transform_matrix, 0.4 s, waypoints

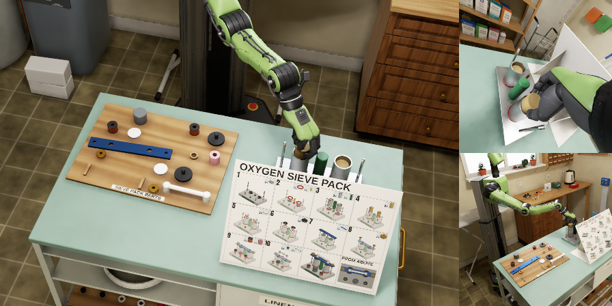R 740 -50 145, 1 -2 -100, 96 26 0, 35, tips 15 21 124, 23 71 125, 6 71 125, -10 43 56. Base. Camera 1705 -696 1500, -58 25 -78, 35 94 4
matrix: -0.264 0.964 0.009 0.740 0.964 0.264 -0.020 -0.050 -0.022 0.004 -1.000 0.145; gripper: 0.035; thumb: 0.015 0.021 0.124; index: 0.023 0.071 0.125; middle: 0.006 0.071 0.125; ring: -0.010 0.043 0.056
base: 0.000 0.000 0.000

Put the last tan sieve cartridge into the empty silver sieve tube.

matrix: -0.265 0.964 0.011 0.740 0.964 0.265 -0.018 -0.050 -0.020 0.005 -1.000 0.135; gripper: 0.020; thumb: 0.016 0.036 0.121; index: 0.023 0.065 0.124; middle: 0.006 0.065 0.124
